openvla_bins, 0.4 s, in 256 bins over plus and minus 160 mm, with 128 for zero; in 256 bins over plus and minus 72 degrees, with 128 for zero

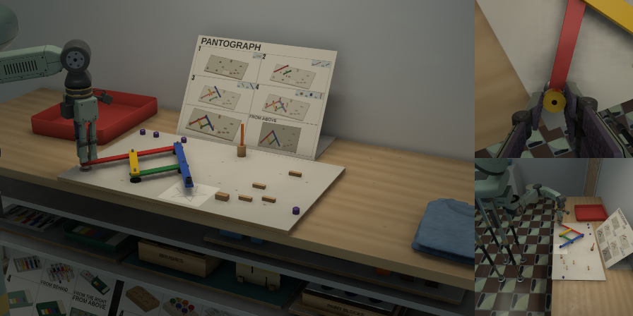R -382 -15 1808, 0 92 39, 63 30 -72, 26. Base. Camera 753, 0 -92 -39

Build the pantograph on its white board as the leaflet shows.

128 129 129 128 130 129 36 128 128 128
